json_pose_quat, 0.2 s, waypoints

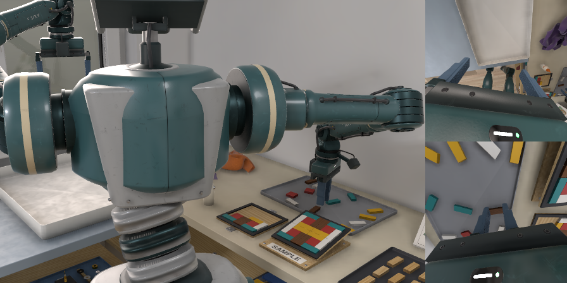R 271 -538 51, 0 1 -100, -61 79 1, 28. L 527 148 375, 0 0 -100, 0 -100 0, 110. Base. Camera -805 153 611, 91 -30 -30, -31 -95 1
{"right": {"position": [0.271, -0.538, 0.051], "rotation": [0.002, -0.323, 0.946, 0.004], "gripper": 0.028}, "left": {"position": [0.527, 0.148, 0.375], "rotation": [0.000, -1.000, -0.001, -0.001], "gripper": 0.110}, "base": [0.000, 0.000, 0.000]}

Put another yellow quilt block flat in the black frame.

{"right": {"position": [0.249, -0.586, 0.049], "rotation": [0.002, -0.352, 0.936, 0.000]}, "left": {"position": [0.527, 0.148, 0.376]}}
